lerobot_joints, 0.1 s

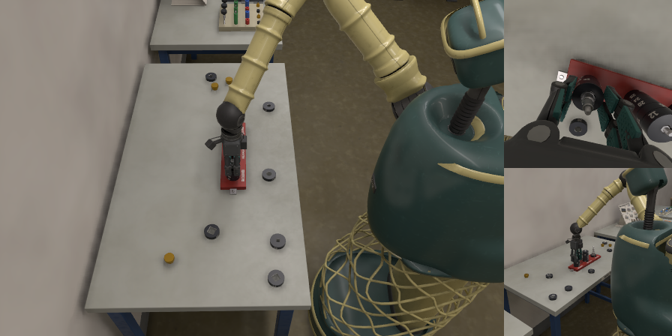R joints 137 23 30 118 -56 -44 51, 642 -125 78, 0 1 -100, 10 -99 -1, 48. Torso joints 614. Base. Camera 509 769 1153, 5 -64 -77, -100 -8 1
{"j1.pos": 137.1, "j2.pos": 22.6, "j3.pos": 30.1, "j4.pos": 117.9, "j5.pos": -56.2, "j6.pos": -44.3, "j7.pos": 51.1, "grip.pos": 43, "t1.pos": 613.5, "forward.pos": 0.0, "left.pos": 0.0, "turn_left.pos": 0.0}

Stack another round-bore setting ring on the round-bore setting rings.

{"j1.pos": 137.0, "j2.pos": 22.5, "j3.pos": 30.0, "j4.pos": 117.9, "j5.pos": -56.3, "j6.pos": -44.1, "j7.pos": 51.2, "grip.pos": 59, "t1.pos": 613.4, "forward.pos": -0.1, "left.pos": 0.0, "turn_left.pos": 0.0}
